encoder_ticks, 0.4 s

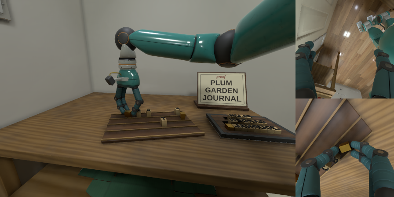R joints 64 66 -37 94 75 -97 29, 517 -329 32, 1 0 -100, 99 14 1, 26, tips 0 -22 145, 12 21 147, -12 21 146. L joints -42 95 105 140 -47 109 -64, 194 339 275, 1 0 -100, -50 -87 -1, 126, tips 0 75 145, 12 -74 147, -12 -74 147. Torso joints 435. Base. Head -46 16. Camera 168 -67 199, 67 -69 -27, -72 -70 0
2775,2794,1632,3121,2906,941,2375,26,0,-22,145,12,21,147,-12,21,146,1569,3129,3245,3636,1512,3284,1320,126,0,75,145,12,-74,147,-12,-74,147,435,0,0,2048,1527,2228

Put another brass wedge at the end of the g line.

2775,2795,1633,3121,2907,940,2375,17,0,-18,145,12,16,147,-12,17,146,1569,3129,3245,3636,1512,3284,1320,126,0,75,145,12,-74,147,-12,-74,147,435,0,0,2048,1527,2228
